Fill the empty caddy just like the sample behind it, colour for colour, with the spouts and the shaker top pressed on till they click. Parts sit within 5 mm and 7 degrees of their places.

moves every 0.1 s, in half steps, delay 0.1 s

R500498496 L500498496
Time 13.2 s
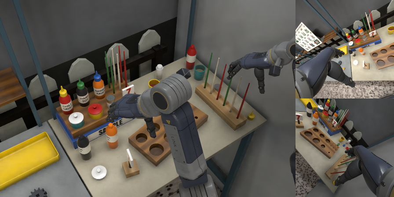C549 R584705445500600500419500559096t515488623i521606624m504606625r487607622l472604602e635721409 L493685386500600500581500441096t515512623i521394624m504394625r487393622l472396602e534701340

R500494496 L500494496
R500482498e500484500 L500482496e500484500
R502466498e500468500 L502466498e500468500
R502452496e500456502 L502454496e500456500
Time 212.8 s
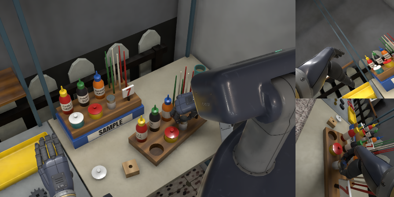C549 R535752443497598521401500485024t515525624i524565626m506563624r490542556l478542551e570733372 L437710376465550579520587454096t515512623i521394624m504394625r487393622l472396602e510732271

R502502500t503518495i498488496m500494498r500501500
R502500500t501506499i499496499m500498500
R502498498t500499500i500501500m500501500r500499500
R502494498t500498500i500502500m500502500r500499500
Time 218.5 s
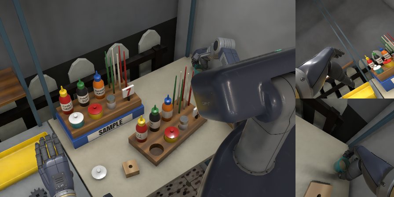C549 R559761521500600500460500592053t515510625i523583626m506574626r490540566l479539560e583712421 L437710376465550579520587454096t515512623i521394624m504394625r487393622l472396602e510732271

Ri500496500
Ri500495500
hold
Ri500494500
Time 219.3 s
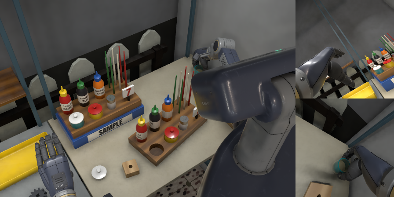C549 R559761521500600500460500592049t515509625i524572626m506575626r490540566l479539560e583712421 L437710376465550579520587454096t515512623i521394624m504394625r487393622l472396602e510732271

Rt501518498i499493498m500491497r500500497l500500498
Rt502525496i499489497m500489496l501500497
hold
Rt501524496i499486497m499489497r500500497l501500497
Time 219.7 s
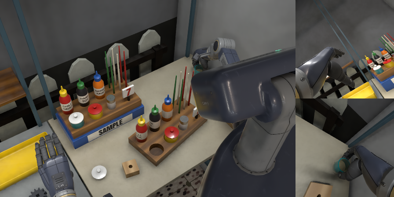C549 R559761521500600500460500592045t515512624i524572626m507572625r490540563l479539557e583712421 L437710376465550579520587454096t515512623i521394624m504394625r487393622l472396602e510732271

hold
R500482496r500500497l500500498
R500464496m500489497r500500497l500500498
R500440494500496500500
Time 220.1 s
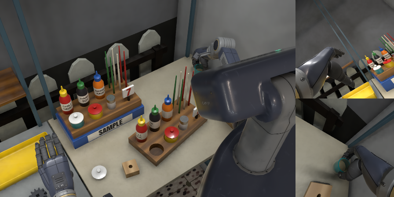C549 R559757521500600500460500592044t514512624i524571626m506572625r491540560l479539554e584712421 L437710376465550579520587454096t515512623i521394624m504394625r487393622l472396602e510732271

R497422488500490500500r499501497l500501498e519486509
R493412480500484500500e521484509
R490410473500480500500e517484509
R486408467500474500500t503523496r500501499l500501499e515480511
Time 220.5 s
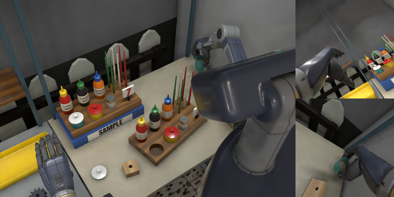C549 R558740517500600501450499587044t514512624i524571626m506572625r490541557l479540552e588709422 L437710376465550579520587454096t515512623i521394624m504394625r487393622l472396602e510732271

R484412463498468500500
R481414459498464500500
R481416455498462502500t502524496r500501499l500501499
R479418451500462502500
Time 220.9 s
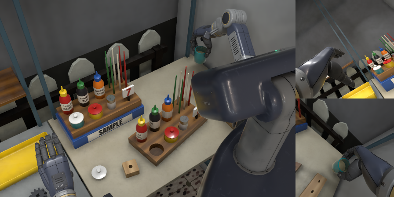C549 R554722509500600500430500571044t515512624i524571626m506572625r490542557l478541551e590705425 L437710376465550579520587454096t515512623i521394624m504394625r487393622l472396602e510732271

R477420447500464500500
R474424443498464500500
R472426440498462500500e507472520
R470430438498462500500e505474518
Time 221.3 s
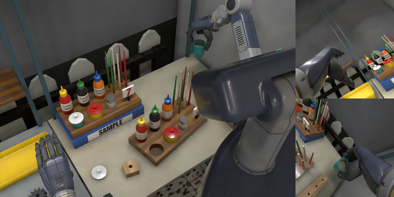C549 R548706497500600501413500550044t515512624i524571626m506572625r490542556l478542551e592700429 L437710376465550579520587454096t515512623i521394624m504394625r487393622l472396602e510732271

R470434434498464502500e499476516
R468440430500464502500e503478512
R465446426500462500500e519470511
R465452422498462500500e533462508
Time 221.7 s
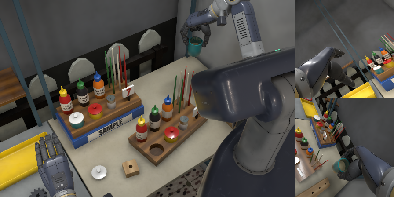C549 R541693483500600501403500524044t515512624i524571626m506572625r490542556l478542551e594694431 L437710376465550579520587454096t515512623i521394624m504394625r487393622l472396602e510732271

R463458420498464500500e538458504
R463468416498464502500e540458500
R461478414498464502500e536460500
R459488412498464500500e524468501
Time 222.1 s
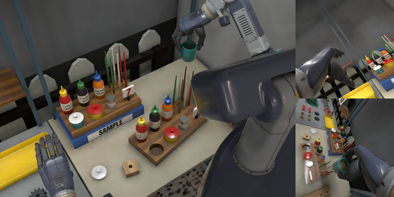C549 R533686466500600501400500497044t515512624i524571626m506572625r490542556l478542551e602685432 L437710376465550579520587454096t515512623i521394624m504394625r487393622l472396602e510732271

R459496412498464500500e510478503
R459504412498464502500e506486502
R459514412498462502500e494500504
R461522416498462502500e480516505
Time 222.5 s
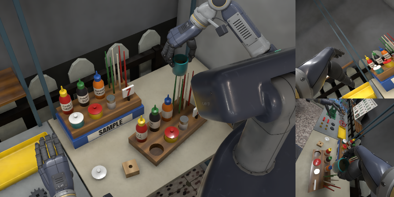C549 R525688447500600501405501470044t515512624i524571626m506572625r490542556l478542551e603682432 L437710376465550579520587454096t515512623i521394624m504394625r487393622l472396602e510732271

R463530418498464502500e472526504
R463538422498464500500e470530504
R465548426500464500500e470534502
R470558434500464500500e472538496
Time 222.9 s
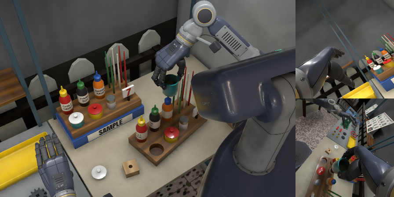C549 R517697431500600500417500445044t515512624i524571626m506572625r490542556l478542551e597689433 L437710376465550579520587454096t515512623i521394624m504394625r487393622l472396602e510732271

R474566441500464500500e473540492
R479574451500464500500e477540487
R483580459500464502500e479540483
R486584469500464502500e481538483
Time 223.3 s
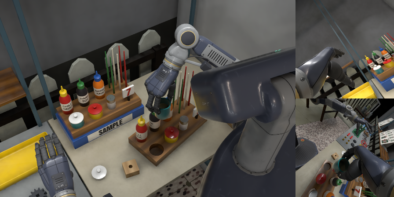C549 R512713420500600500435500424044t515512624i524571626m506572625r490542556l478542551e592697430 L437710376465550579520587454096t515512623i521394624m504394625r487393622l472396602e510732271

R490588475500464500500e483534485
R493590482500468500500e485530483
R495590486500472500500e487528483
R497586490500478500500e489526483
